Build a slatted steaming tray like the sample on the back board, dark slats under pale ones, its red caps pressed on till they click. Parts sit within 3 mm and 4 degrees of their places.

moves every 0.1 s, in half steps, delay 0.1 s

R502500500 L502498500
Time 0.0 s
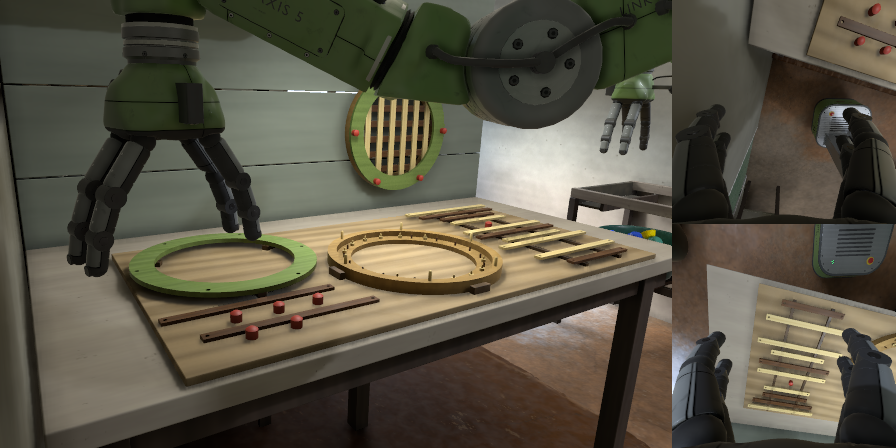C515 R654522519500600500429500430126t518426647i518574647m482574647r482426647e656482446 L459530357500600500571500570126t518574647i518426647m482426647r482574647e532491353

R502502498500494500500t500506500i500494500m500494500r500506500
R502506498500486500500t500512500i500489500m500489500r500511500
R500512496500478500500t500511500i500489500m500489500r500511500
R499520494500472500500t500509499i500490499m500490499r500510499
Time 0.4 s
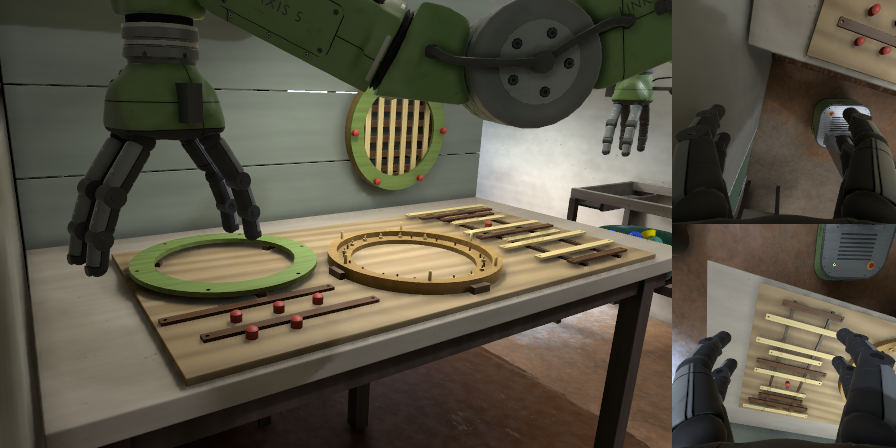C515 R654523519500600500434500425114t518435647i518565647m482565647r482435647e656482445 L459530357500600500571500570126t518574647i518426647m482426647r482574647e532491353

R497528492500468500500t500506500i500489500m500489500r500511500
R497534490500468502500t500505500i500489500m500489500r500511500
R495540491500468502500t500505500i500488500m500488500r500512500
R495546489500470500500t500507500i500489500m500489500r500511500
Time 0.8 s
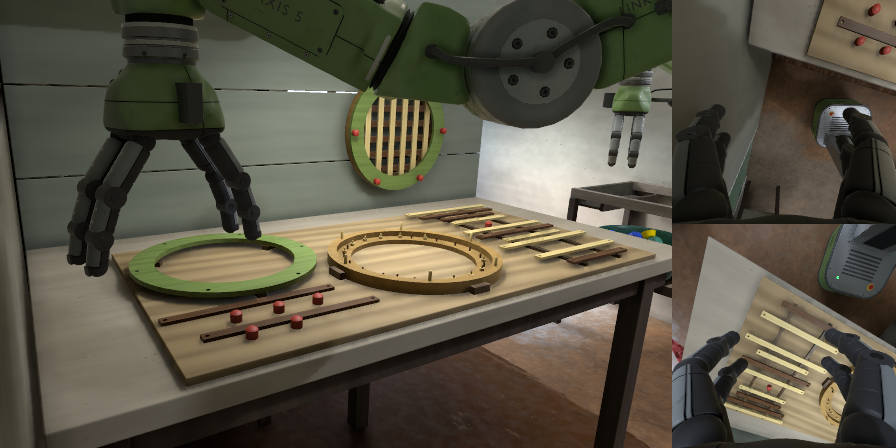C515 R653529518500600500453500412093t518443647i518552647m482552647r482448647e656484443 L459530357500600500571500570126t518574647i518426647m482426647r482574647e532491353

R492548485500470500500t500508500i500489500m500489500r500511500
R492552483500468500500t500508500i500488500m500488500r500512500
R490552481502468500500t500509500i500488500m500488500r500512500
R489554479502468500500t500509500i500488500m500488500r500512500
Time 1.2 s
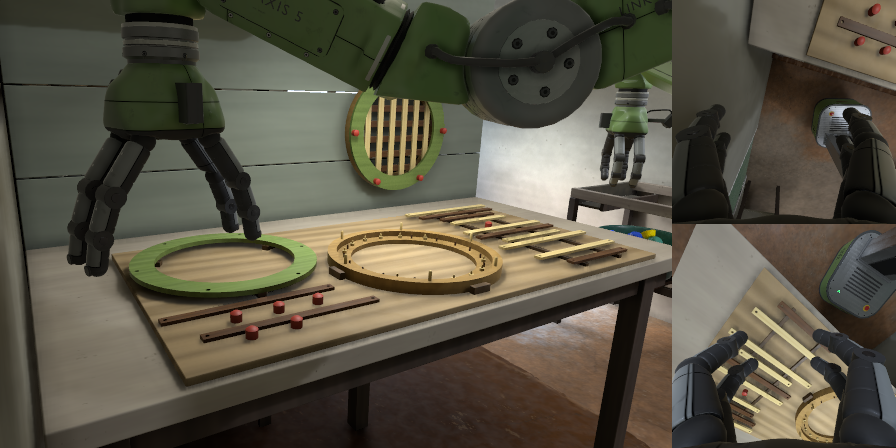C515 R651540515500600499474500403069t518453647i518538647m482538647r482462647e656489440 L459530357500600500571500570126t518574647i518426647m482426647r482574647e532491353

R487554479500468502500t500509500i500488500m500488500r500512500
R487554479500468502500t500511500i500488500m500488500r500512500
R490552481500468500500t500512500i500493500m500493500r500507500
R490550483500468500500t500512500i500494500m500494500r500506500
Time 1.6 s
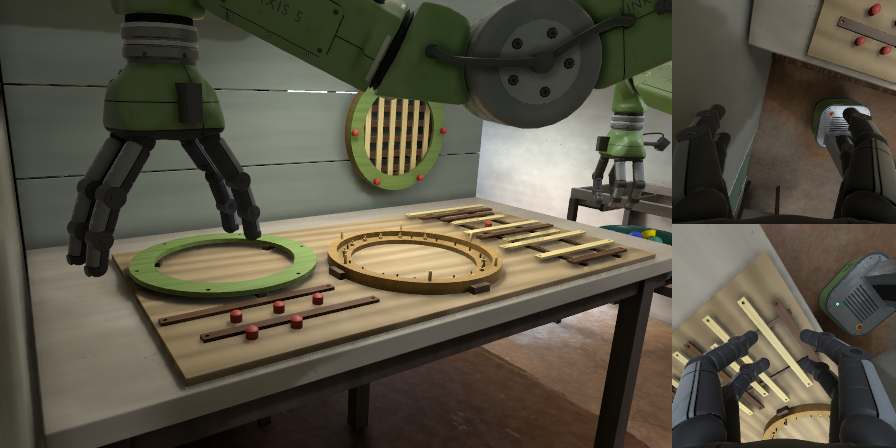C515 R648552510500600500498500400043t518466647i518524647m482524647r482476647e656494435 L459530357500600500571500570126t518574647i518426647m482426647r482574647e532491353

R492546485500470500500t500512500i500496500m500496500r500504500
R494542487500470500500t500504499i500492498m500492498r500508498
R494536487500468502500t500512495i500479492m500479492r500521492
R495530489502468502500t500501500i500499500m500499500r500501500
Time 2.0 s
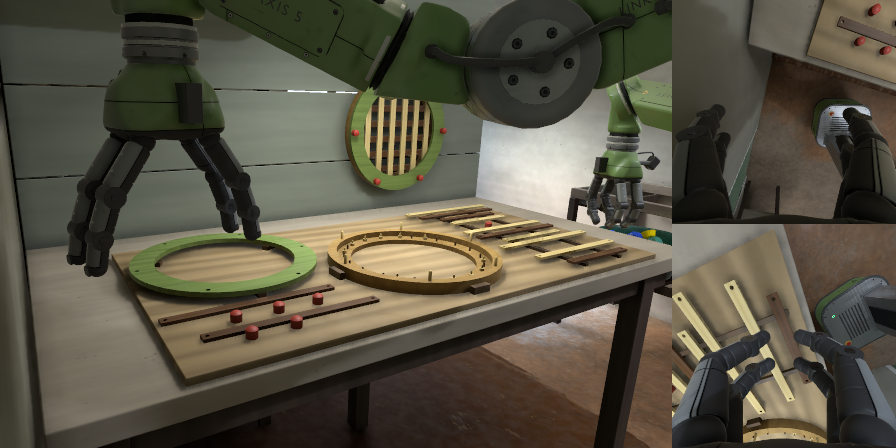C515 R646561507500600499521499402023t518478646i518517646m482517646r482483646e656497432 L459530357500600500571500570126t518574647i518426647m482426647r482574647e532491353

R497522492502468500500t500507499i500494498m500494498r500506498
R497516494500468500500t500498503i500511504m500511504r500489504
R499514494500472500500t500499501
R500518496500480500500
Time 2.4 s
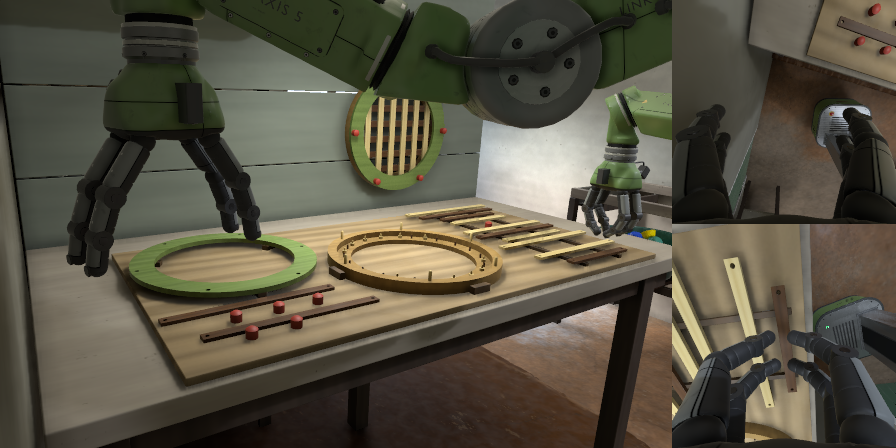C515 R645566506500600500543500410016t518482646i518514645m482514645r482486645e656498430 L459530357500600500571500570126t518574647i518426647m482426647r482574647e532491353

R502522498500488500500
R502524500
R502518500
hold
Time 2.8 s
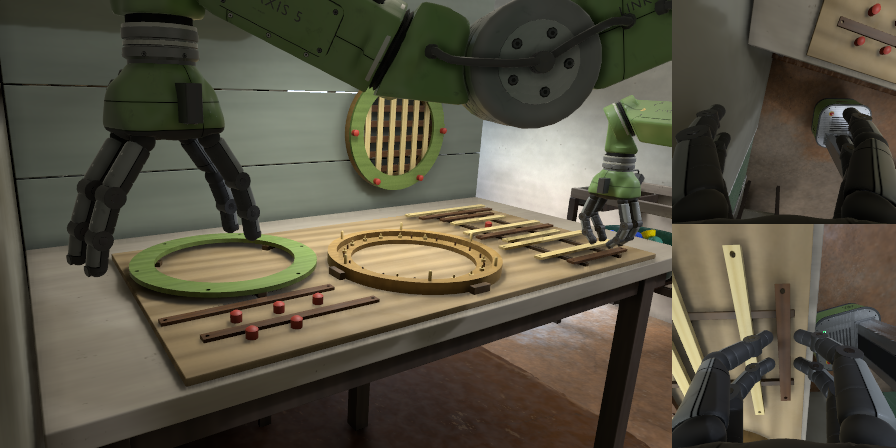C515 R645571505501600500550499414022t518481646i518519647m482519647r482481647e656499430 L459530357500600500571500570126t518574647i518426647m482426647r482574647e532491353

R502500500
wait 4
R504500500
hold
hold
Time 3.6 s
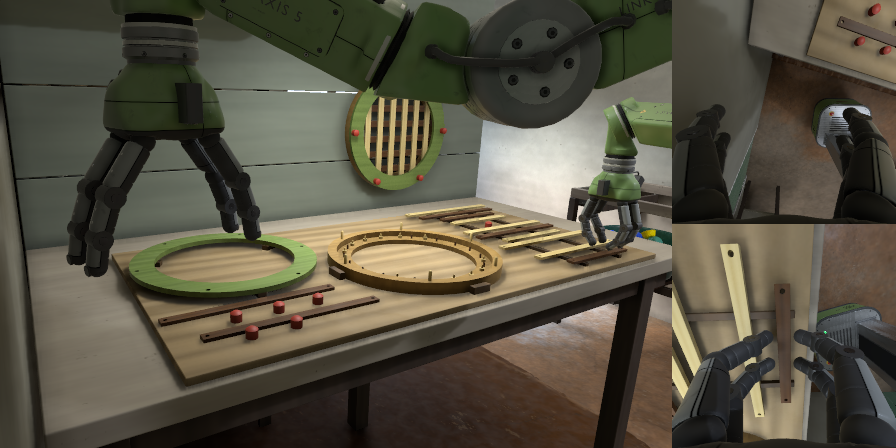C515 R645571505500600500550500413022t518481646i518519647m482519647r482481647e656500430 L459530357500600500571500570126t518574647i518426647m482426647r482574647e532491353

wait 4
R502510498500500502500
R502520498
R502522498
R502518502
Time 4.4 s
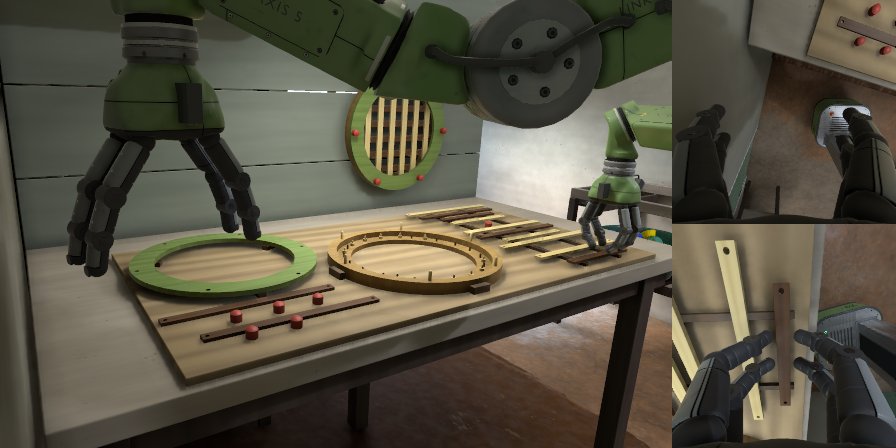C515 R645573505500600500550500413022t518481646i518519647m482519647r482481647e656500430 L459530357500600500571500570126t518574647i518426647m482426647r482574647e532491353

R502512500
R502506500
hold
hold
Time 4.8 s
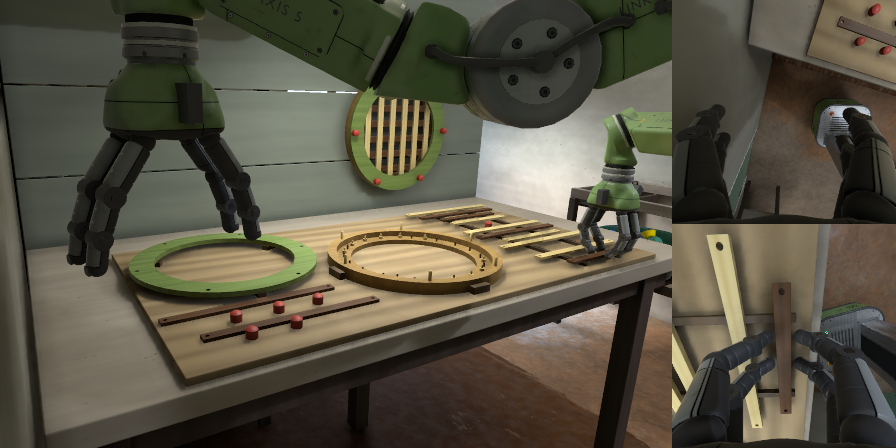C515 R645576505500600500550500413022t518481646i518519647m482519647r482481647e656501430 L459530357500600500571500570126t518574647i518426647m482426647r482574647e532491353

hold
Rt500504500i500495500m500495500r500505500
hold
Rt500504500i500494500m500494500r500506500
Ri500497500m500499500r500503500
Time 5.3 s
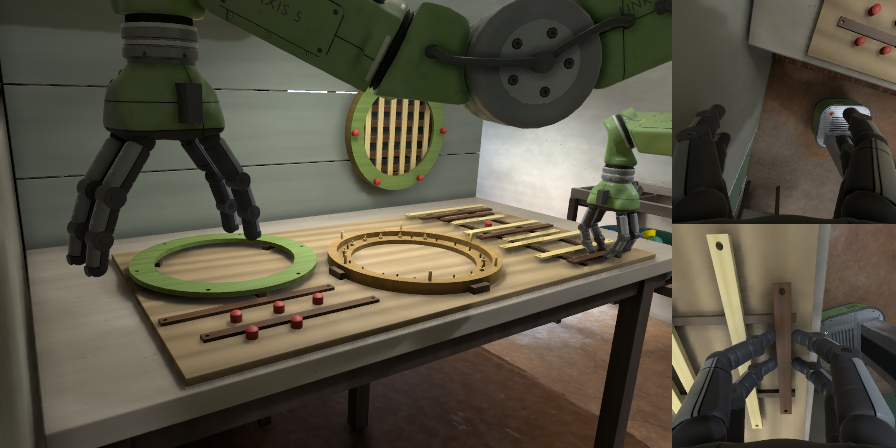C515 R645576505500600500550500413016t518484647i518516647m482516647r482484647e656501430 L459530357500600500571500570126t518574647i518426647m482426647r482574647e532491353

Rt500506498i500490496m500490496r500510496
Rt500512495i500481491m500481491r500519491
Rt500517492i500475487m500474487r500525487
Rm500476488
R502492500i500477489
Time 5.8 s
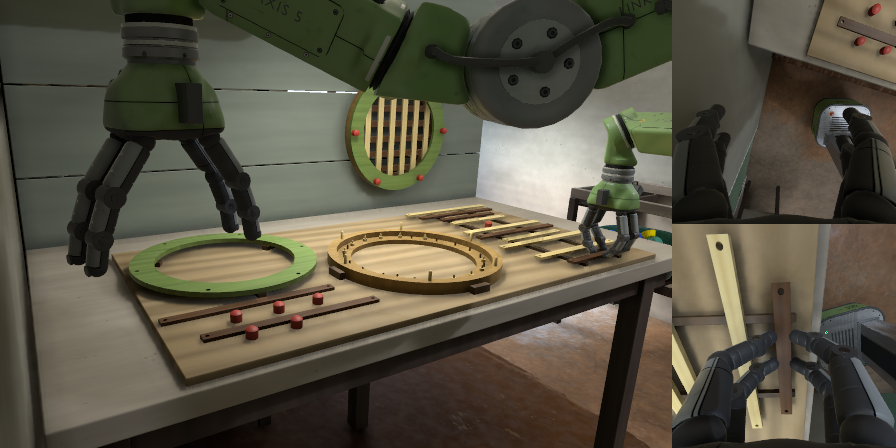C515 R645576505500600500550500413012t518485646i518514646m482514646r482486646e656501430 L459530357500600500571500570126t518574647i518426647m482426647r482574647e532491353

R502484498t500510495m500479490r500521490
R498468498t500512494i500484493m500484493r500523488
R490452497t500514493i500487494m500487494
R471456489
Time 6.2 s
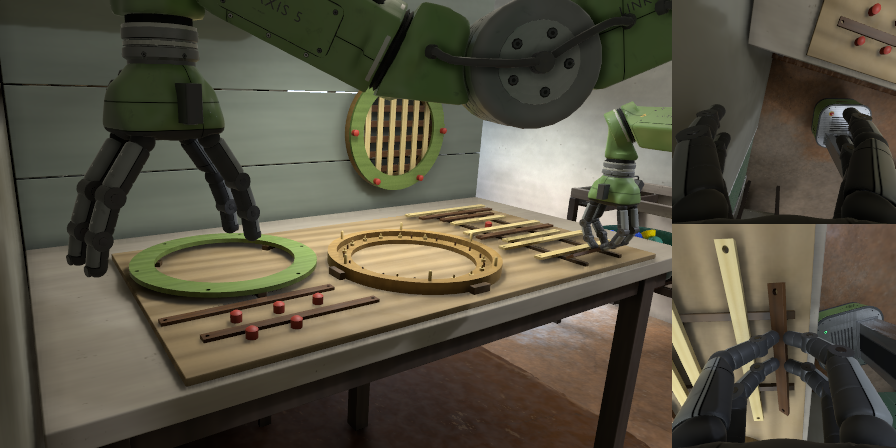C515 R645572505500600500550500413003t518488645i518507643m482507643r482486647e656500429 L459530357500600500571500570126t518574647i518426647m482426647r482574647e532491353

R443472477e495488491
R420488469e493494491
R405496467e491500495
R401502463i500488495m500488495r500524487e490504499
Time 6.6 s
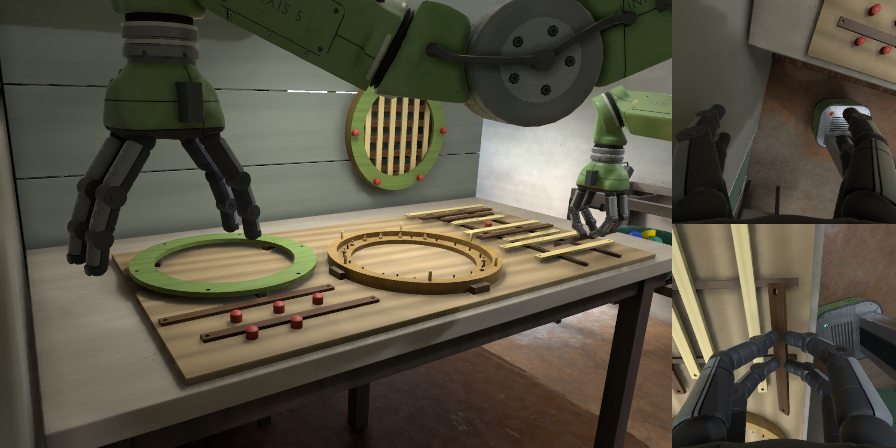C515 R633565501500600500550500413003t518488645i518507643m482508643r482487647e655498427 L459529357500600500571500570126t518574647i518426647m482426647r482574647e532490353

R401500463
R399500464
R399500464r500525486
R399500464
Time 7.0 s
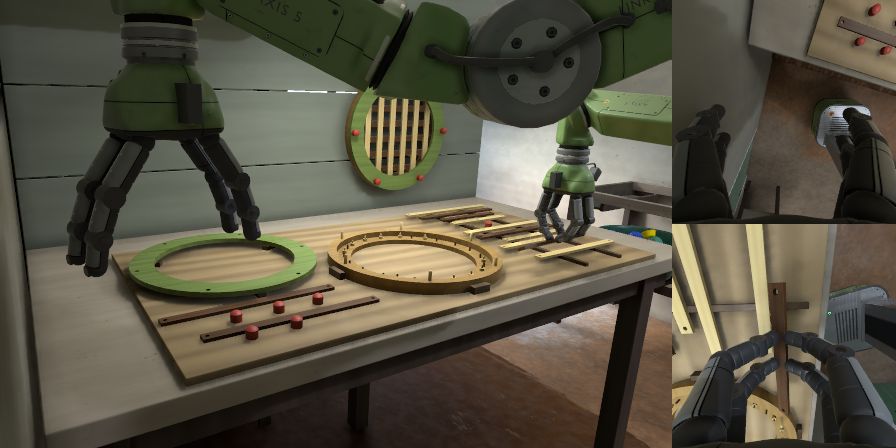C515 R612566493501600500550500413003t518488645i518507643m482508643r482487647e652499428 L459530357500600500571500570126t518574647i518426647m482426647r482574647e532491353

R399498466
R399498466500498502500
R399500466
R401500463
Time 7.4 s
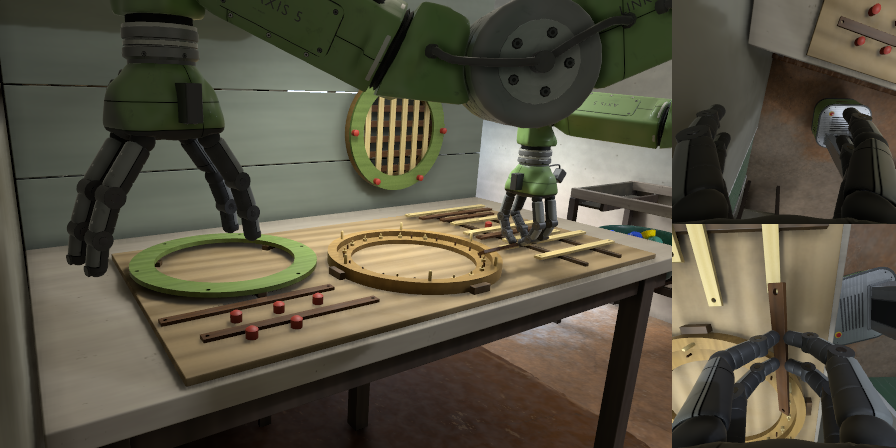C515 R590566485501600500551500414003t518488645i518507643m482508643r482487647e645499431 L459530357500600500571500570126t518574647i518426647m482426647r482574647e532491353

R399498464
R403498467t500515492i500489496m500488496
R412498470
R433504476r500526485
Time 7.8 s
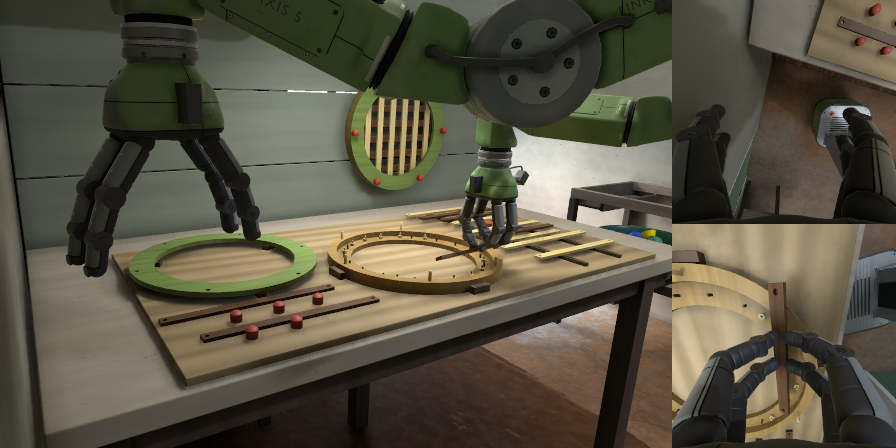C515 R568566477501600501551500414004t518488645i518508643m482508644r482487647e633499435 L459530357500600500571500570126t518574647i518426647m482426647r482574647e532491353

R460516487i500487494m500486494
R485526494
R498526498
R504520500
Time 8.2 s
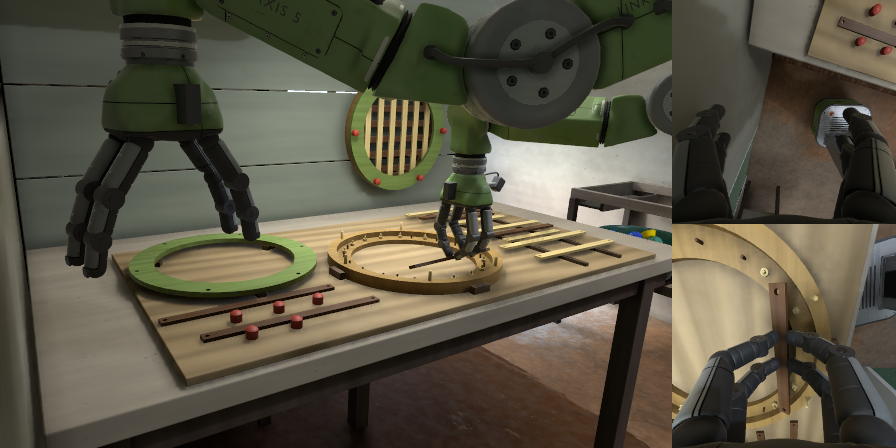C515 R558569474500600500551500414004t518489645i518509644m482509645r482487646e626498437 L459530357500600500571500570126t518574647i518426647m482426647r482574647e532491353

hold
hold
hold
hold
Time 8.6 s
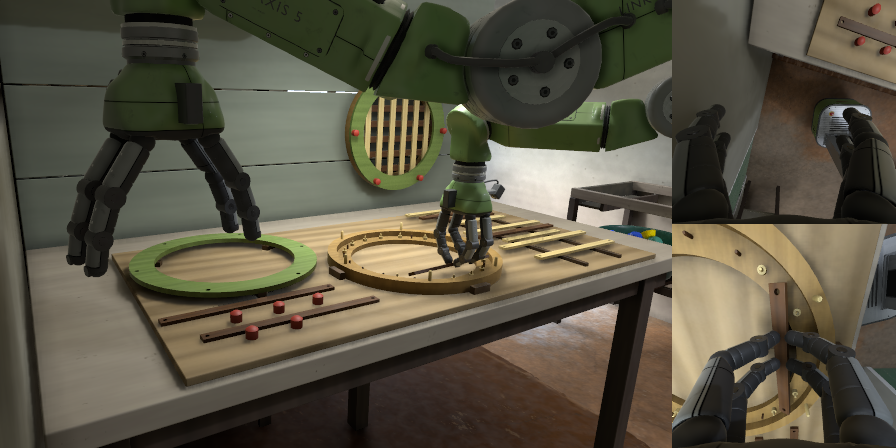C515 R558572474500600500551500414004t518489645i518509644m482509645r482487646e626499437 L459530357500600500571500570126t518574647i518426647m482426647r482574647e532491353

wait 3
R504498496500502500500
R505498491
R503502494500502500500
R504506498
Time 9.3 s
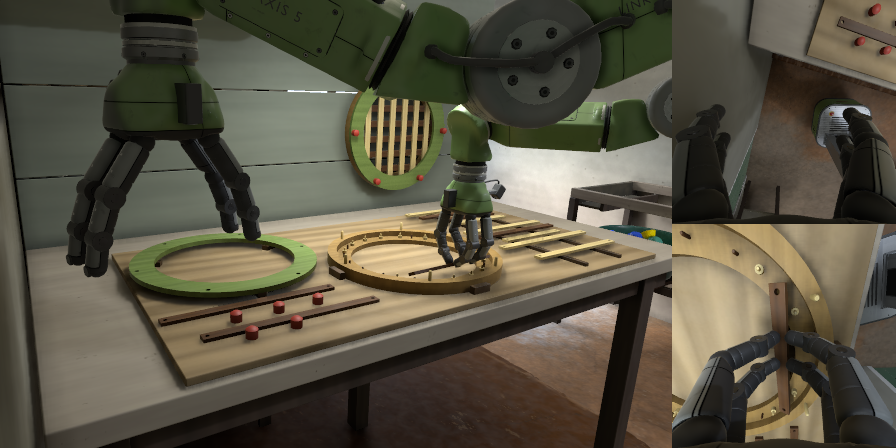C515 R558572473500600500550500413004t518489645i518509644m482509645r482487646e626499436 L459530357500600500571500570126t518574647i518426647m482426647r482574647e532491353

R504508500i500487495m500486494r500526484
R504508500
R502510500
R502512500
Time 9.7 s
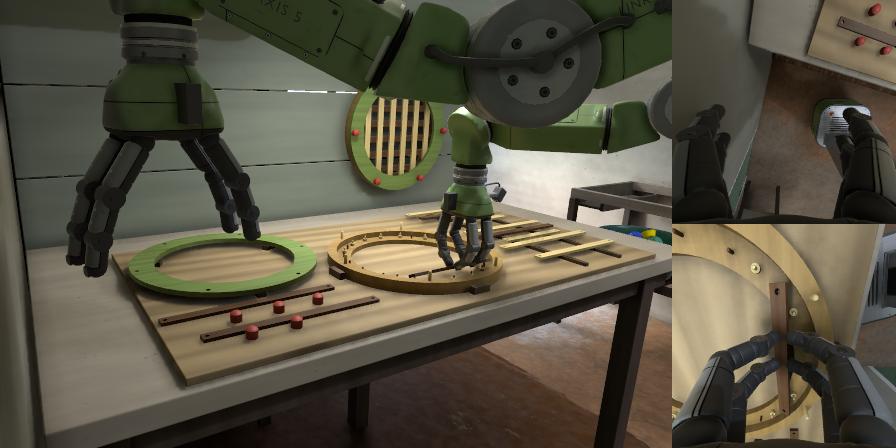C515 R558573473500600500550500413004t518489645i518509644m482510645r482487646e626499436 L459530357500600500571500570126t518574647i518426647m482426647r482574647e532491353

hold
R504502500
hold
hold
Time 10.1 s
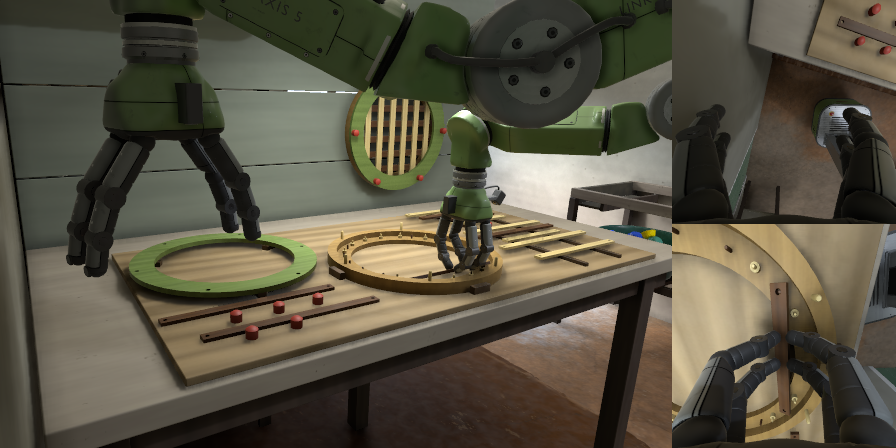C515 R558574473500600500550500413005t518489644i518510645m482510645r482488646e626500437 L459530357500600500571500570126t518574647i518426647m482426647r482574647e532491353

hold
hold
hold
R502498500
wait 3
Rt500509496i500491497m500491497r500516492 L504490500
Rt500501500i500498500m500498500r500503499 L504482500
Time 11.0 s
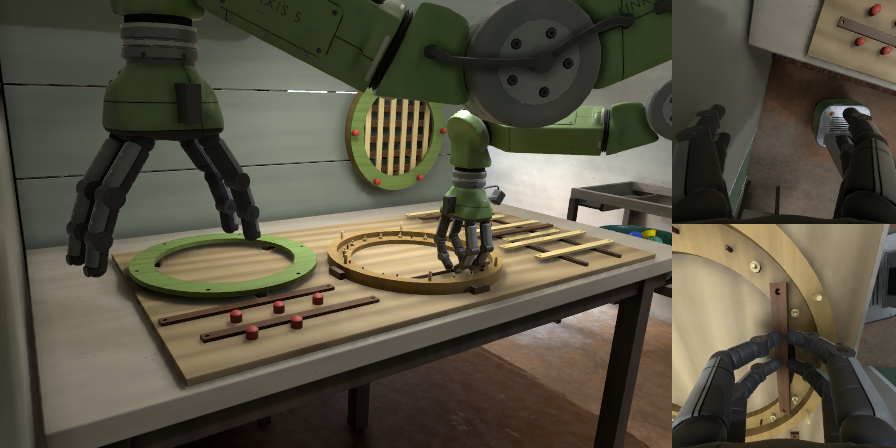C515 R558574473500600500550500413005t518489644i518510645m482510645r482488646e626500437 L459530357500600500571500570126t518574647i518426647m482426647r482574647e532491353

R504490500t500499500i500501500m500501500r500499500 L504478500
R504478500t500498500i500501500m500501500r500498500 L504478500
R504458500t500498500i500502500m500502500r500498500
R502440500t500497500i500503500m500503500r500497500
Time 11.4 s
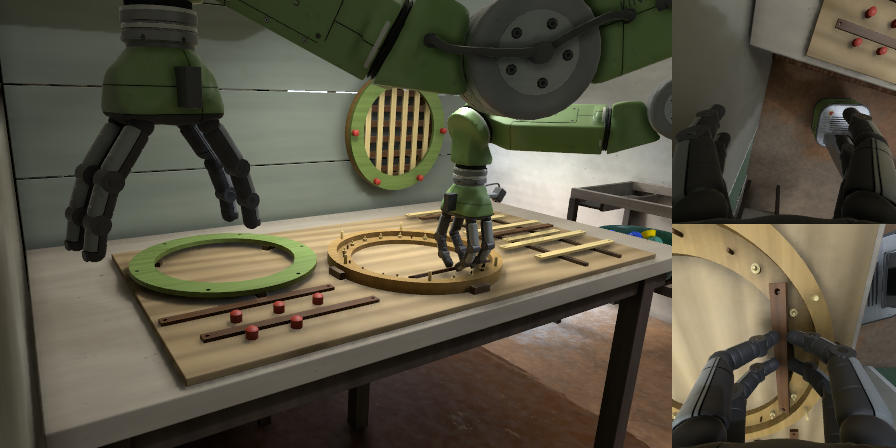C515 R558572473500600500550500413007t518488645i518511645m482511645r482486646e626499436 L459526357500600500571500570126t518574647i518426647m482426647r482574647e532489353

R502424500t500497500i500505500m500505500r500496500
R502414500t500496501i500506501m500505501
R502406500t500496501i500505501m500505501r500497500
R504402500t500497501
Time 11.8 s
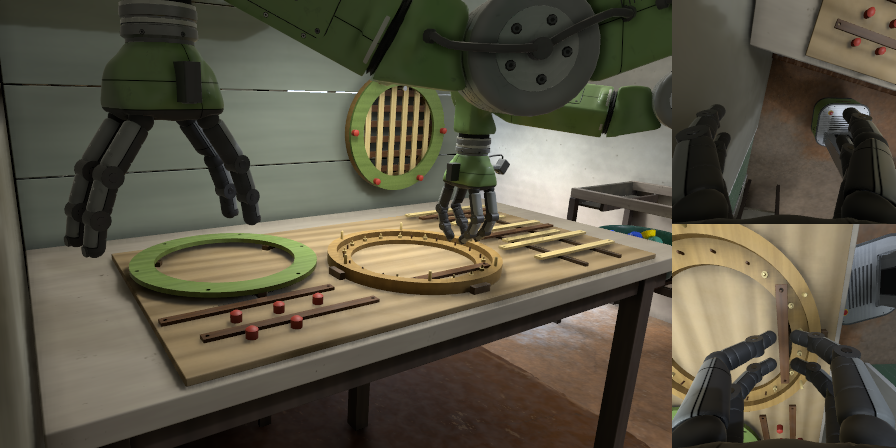C515 R558557473499600501550501413016t518484645i518516646m482516645r482482646e627495436 L459526357500600500571500570126t518574647i518426647m482426647r482574647e532488353

R502402502t500498501
R502408500i500501500
R502418500i500501500
R502430500
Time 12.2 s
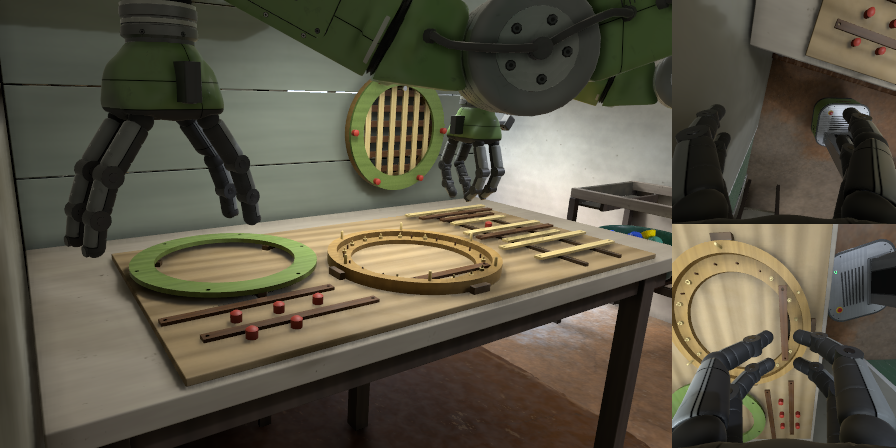C515 R558537473499600501550501413022t518481646i518518646m482519646r482481646e626488436 L459526357500600500571500570126t518574647i518426647m482426647r482574647e532488353

R504450500
R504468500
R504484500
hold
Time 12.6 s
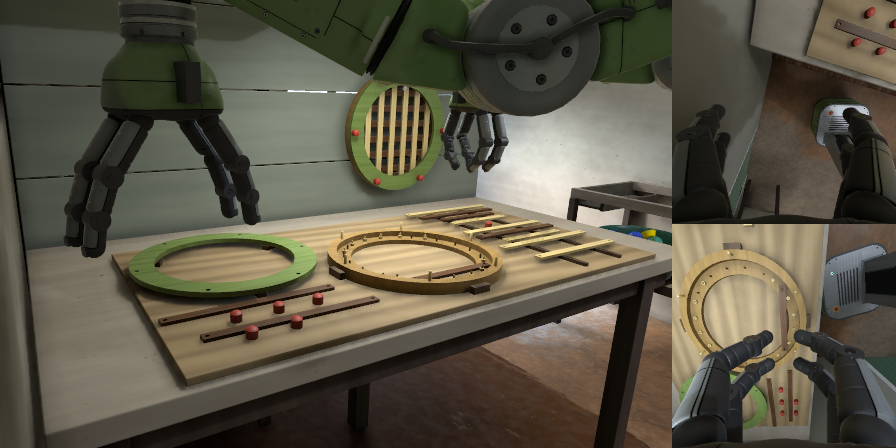C515 R558526472500600500550501413022t518481647i518519646m482519646r482481646e625482437 L459526357500600500571500570126t518574647i518426647m482426647r482574647e532488353

hold
R502498502
hold
L504496500
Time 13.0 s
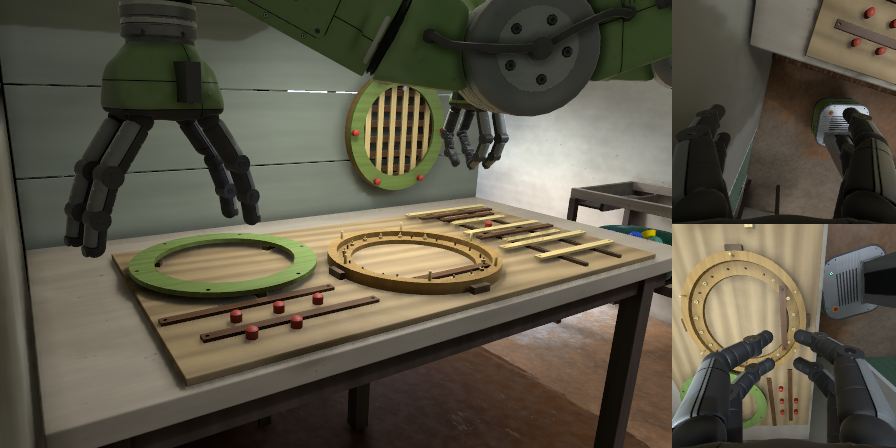C515 R558525473500600500550500413022t518481647i518519646m482519646r482481646e625482437 L459526357500600500571500570126t518574647i518426647m482426647r482574647e532488353

L506494499
hold
hold
hold
R502502500 L504500500
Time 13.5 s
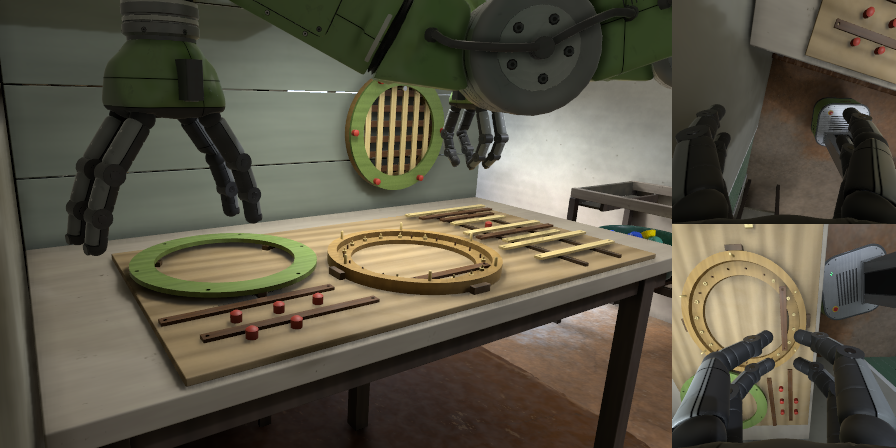C515 R558525473500600500550500413022t518481647i518519646m482519646r482481646e625482437 L459525357500600500571500570126t518574647i518426647m482426647r482574647e532488353

R502510500e498506500 L504508500e498512500
R504522500e498520500 L504522500e498524500
R504536500e500534500 L504536500e498536500
R504548500e498544500 L502546500e500544500
